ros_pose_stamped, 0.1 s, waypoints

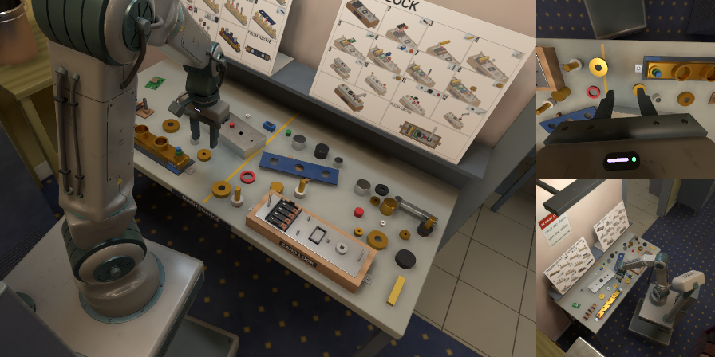R 423 -6 127, 0 1 -100, 13 99 1, 41. Base. Camera -171 -319 745, 65 15 -75, 34 -94 11
pose: {position: {x: 0.4230, y: -0.0058, z: 0.1267}, orientation: {x: 0.067, y: 0.998, z: 0.003, w: 0.001}}
gripper: {position: 0.0408}
base: {forward: 0.0000, left: 0.0000, turn_left: 0.000}

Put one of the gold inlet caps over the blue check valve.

pose: {position: {x: 0.4266, y: -0.0999, z: 0.1272}, orientation: {x: 0.043, y: 0.999, z: 0.000, w: 0.001}}
gripper: {position: 0.0469}
base: {forward: 0.0000, left: 0.0000, turn_left: -0.001}
